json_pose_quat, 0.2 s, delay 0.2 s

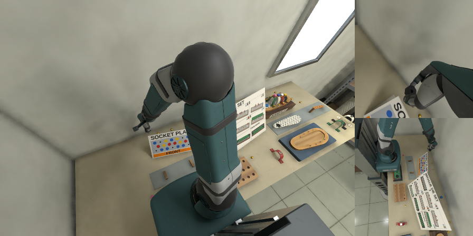R 469 128 979, -14 -1 -99, 97 22 -14, 13, tips 15 27 124, 16 66 125, 6 45 63. Base. Head -23 52. Camera 9 144 1621, 57 -24 -79, -38 -92 0
{"arm": {"position": [0.469, 0.128, 0.979], "rotation": [0.052, -0.623, -0.779, 0.047], "gripper": 0.013, "thumb": [0.015, 0.027, 0.124], "index": [0.016, 0.066, 0.125], "middle": [0.006, 0.045, 0.063]}, "base": [0.000, 0.000, 0.000], "head": [-0.395, 0.907]}

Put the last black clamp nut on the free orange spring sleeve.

{"arm": {"position": [0.457, 0.207, 0.934], "rotation": [0.052, -0.555, -0.829, 0.050], "gripper": 0.001, "thumb": [0.016, 0.038, 0.121], "index": [0.017, 0.054, 0.122]}, "head": [-0.393, 0.908]}
